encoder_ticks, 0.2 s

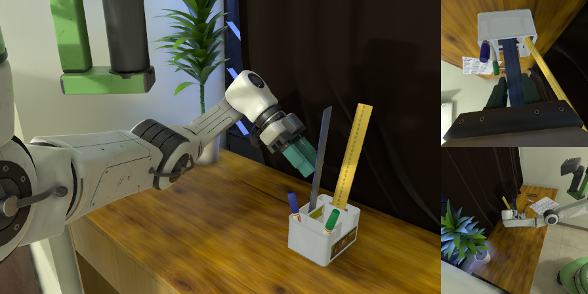R joints -76 65 23 28 -71 -101 97, 733 515 184, 61 -48 -63, 62 79 0, 33. Torso joints 406. Camera 556 -260 579, -2 91 -41, 100 2 -2
1188,2789,2310,2372,1238,899,3149,33,406

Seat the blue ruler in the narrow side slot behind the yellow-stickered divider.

1189,2784,2310,2369,1240,902,3154,27,406
